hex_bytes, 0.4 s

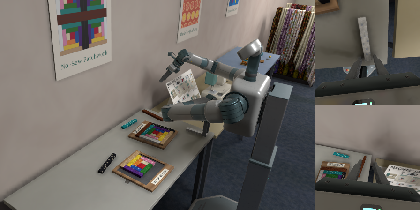R 93 794 1957, -50 82 28, 49 0 87, 45. L 413 1079 1708, 0 100 0, 47 0 89, 45. Base. Camera 1106, 3 46 89, 100 -7 0

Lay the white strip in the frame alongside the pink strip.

800800800800800800A62803807811800800800A60800800800
